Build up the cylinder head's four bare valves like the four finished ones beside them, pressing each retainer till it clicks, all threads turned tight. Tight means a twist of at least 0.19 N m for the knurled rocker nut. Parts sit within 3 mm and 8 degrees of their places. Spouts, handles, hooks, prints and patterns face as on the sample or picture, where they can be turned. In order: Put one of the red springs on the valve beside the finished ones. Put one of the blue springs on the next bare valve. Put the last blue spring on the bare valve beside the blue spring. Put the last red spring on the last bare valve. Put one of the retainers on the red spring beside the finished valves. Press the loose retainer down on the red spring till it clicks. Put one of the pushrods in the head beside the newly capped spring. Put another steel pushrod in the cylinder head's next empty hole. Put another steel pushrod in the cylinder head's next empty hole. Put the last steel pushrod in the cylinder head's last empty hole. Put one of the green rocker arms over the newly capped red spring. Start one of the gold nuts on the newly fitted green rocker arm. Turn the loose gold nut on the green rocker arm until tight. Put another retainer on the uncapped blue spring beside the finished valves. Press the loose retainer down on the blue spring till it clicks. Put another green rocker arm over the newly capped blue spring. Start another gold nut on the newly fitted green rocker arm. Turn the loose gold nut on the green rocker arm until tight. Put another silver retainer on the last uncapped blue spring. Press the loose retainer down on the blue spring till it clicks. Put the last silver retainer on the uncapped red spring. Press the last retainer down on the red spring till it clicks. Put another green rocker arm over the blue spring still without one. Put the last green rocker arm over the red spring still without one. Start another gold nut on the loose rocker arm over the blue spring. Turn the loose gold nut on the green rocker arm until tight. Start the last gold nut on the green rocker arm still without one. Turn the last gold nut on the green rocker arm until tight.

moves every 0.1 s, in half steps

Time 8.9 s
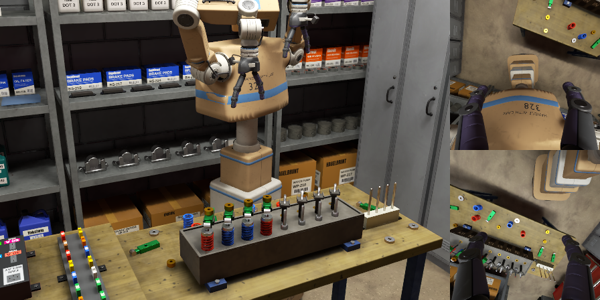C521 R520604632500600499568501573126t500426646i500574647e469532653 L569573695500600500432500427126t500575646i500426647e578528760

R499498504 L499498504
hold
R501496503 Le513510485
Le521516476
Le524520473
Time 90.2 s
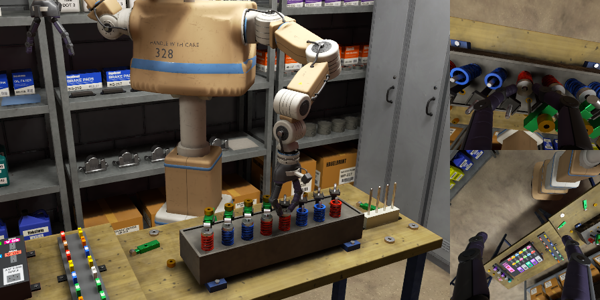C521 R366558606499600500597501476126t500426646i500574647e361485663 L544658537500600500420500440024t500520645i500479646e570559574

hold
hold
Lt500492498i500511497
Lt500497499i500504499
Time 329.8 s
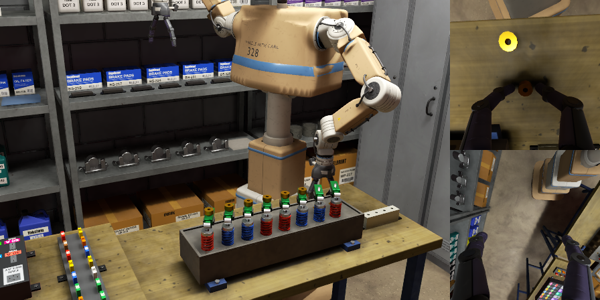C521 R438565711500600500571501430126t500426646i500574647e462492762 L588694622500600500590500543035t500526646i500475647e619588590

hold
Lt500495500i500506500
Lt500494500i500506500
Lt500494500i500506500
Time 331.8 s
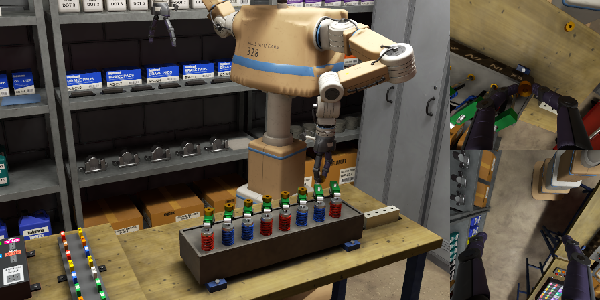C521 R438565711499600500571501430126t500426646i500574647e462492762 L579656588499600500556500583018t500518645i500483646e626562583

L480440423498466499500
L480442423501464498500e478468490
L479454428500466500500e467466487
L482466434498470499500e466466489
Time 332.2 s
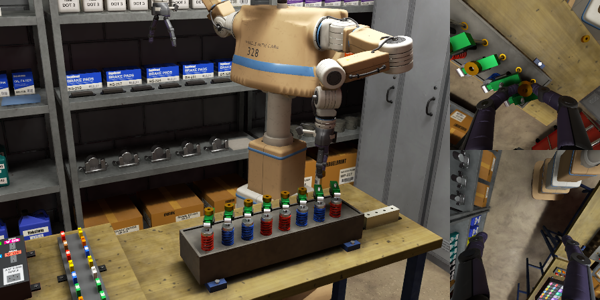C521 R438565711499600501571501430126t500426646i500574647e462492762 L574644572500600501533499594018t500518645i500483646e623556581

L486482447498476499500e466480489
L491498457498480499500
L494514474498488499500
L496524485497492501500
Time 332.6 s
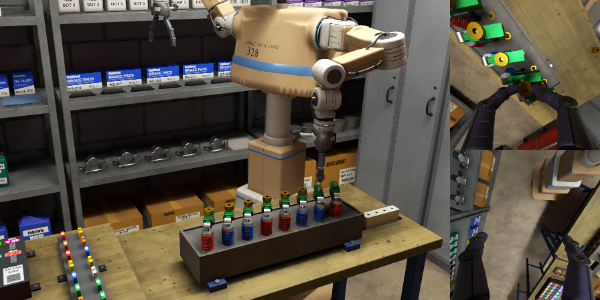C521 R438565711499600500571501430126t500426646i500574647e462492762 L572644562501600501519499598018t500518645i500483646e617554580

L499518494
hold
hold
hold
hold
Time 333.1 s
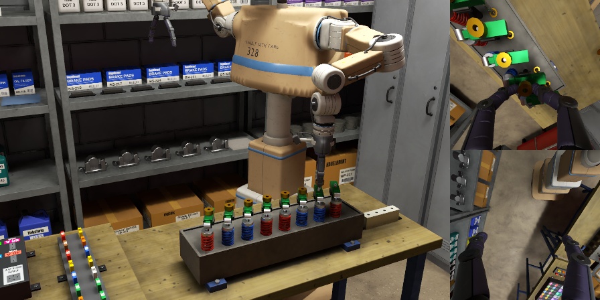C521 R438565711499600500571501430126t500426646i500574647e462492763 L572647561500600500518500598018t500518645i500483646e617555580

hold
hold
L501498506
hold
L501496503
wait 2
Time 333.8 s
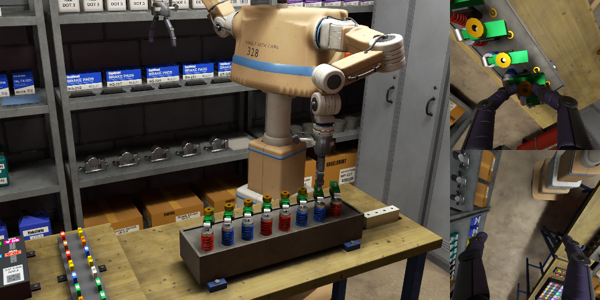C521 R438565711499600500571501430126t500426646i500574647e462492762 L572647561500600500518500598018t500518645i500483646e617555580

L501502503
L501506503
L501510503
L501512503
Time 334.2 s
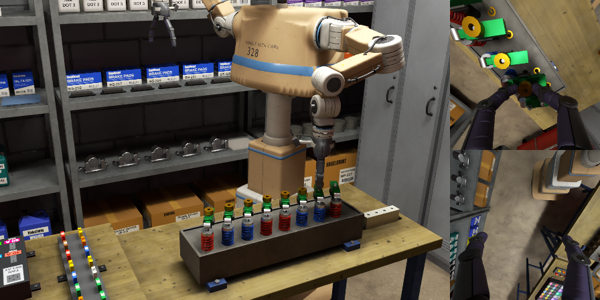C521 R438565711499600500571501430126t500426646i500574647e462492762 L572649561500600500518500598018t500518645i500483646e616556579

hold
hold
hold
L501498503502534501500
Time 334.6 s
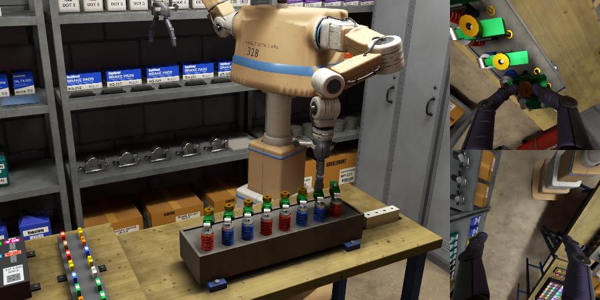C521 R438565711499600500571501430126t500426646i500574647e462492762 L572650561500600500521500598018t500518645i500483646e616557579

L501498503502568501500t500482492i500527487
L501498503500592500500t500483493i500526488
L501498503500606500500t500484494i500525489e491486499
L501498503500614500500i500524489
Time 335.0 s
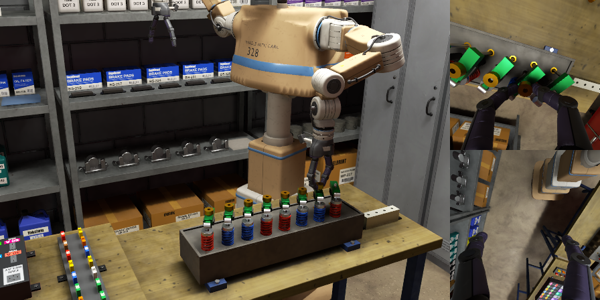C521 R438565711499600500571501430126t500426646i500574647e462492762 L572650561500600500579500561019t500518646i500483646e616555579

L501498503500616500500i500524490
L502498504500614500500t500484494i500523490
L501498503500612500500t500485494
L501498503500614500500e489488498
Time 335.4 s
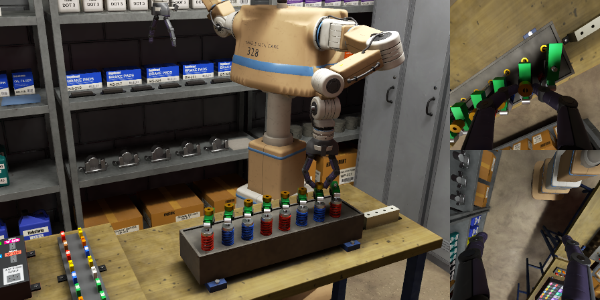C521 R438565711499600501571501430126t500426646i500574647e462492762 L572650561500600500598500482019t500519646i500483646e615553579

L501498503500616500500
L501498503500616500500
L502498501500616500500
L502498501499616502500
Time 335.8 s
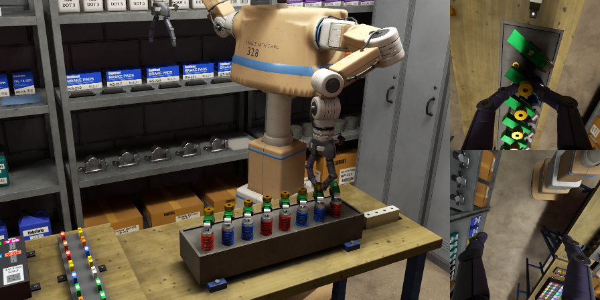C521 R438565711499600500571501430126t500426646i500574647e462492762 L572650561500600500552500415019t500519646i500483646e614551579

L501498503499614502500
L502498501500616500500i500522490
L502496501500614500500i500522491
L499496502500614500500e494500498
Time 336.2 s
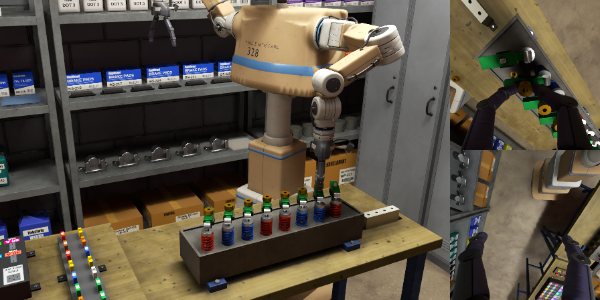C521 R438565711499600500571501430126t500426646i500574647e462492762 L572650561500600500470500405019t500519646i500483646e614550579

L499498502500616500500
L501498503500614500500e497504498
L501496503499616502500
L501498503499616502500
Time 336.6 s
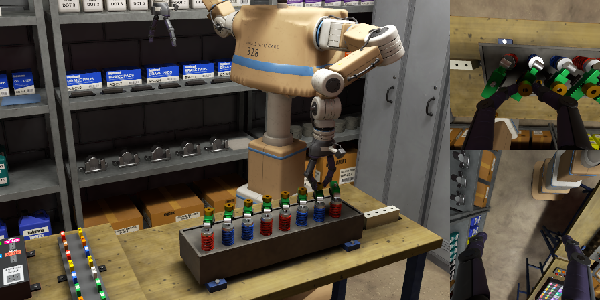C521 R438565711499600501571501430126t500426646i500574647e462492762 L572650561500600500409500459019t500518646i500483646e614550579

L499498502500618500500e494506498
L499496502500614500500
L501498503500616500500
L499498504499616502500e498500499
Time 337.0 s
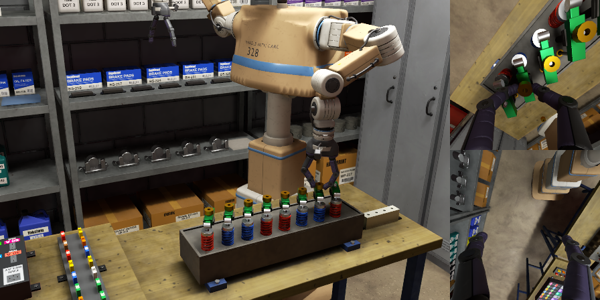C521 R438565711499600500571501430126t500426646i500574647e462492762 L572650561500600500405500532019t500518646i500483646e613550579

L499496504500614500500
L501498503500616500500
L501498503500608500500
L501496503500570500500
